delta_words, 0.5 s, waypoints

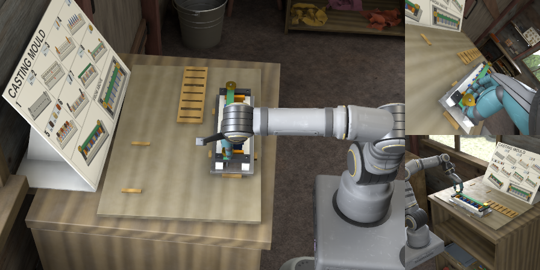R 50 1033 1038, 0 100 0, -2 0 100, 22, tips 10 22 104, 20 57 105, 4 56 105. Base. Camera 1112, -1 69 73, 100 1 0

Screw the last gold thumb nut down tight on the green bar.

R ccw 21 open 13t502493500i500506500m501507500 B500500500
